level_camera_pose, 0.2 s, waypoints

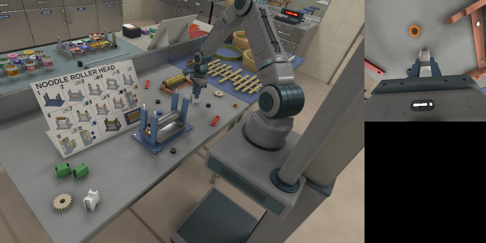R 158 666 1070, 0 100 -1, -45 0 90, 25. Base. Camera 717, 8 63 77, 99 -12 0
R539666518500600499455500590025 B500500500

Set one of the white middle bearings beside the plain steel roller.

R539664518500600500456500590000
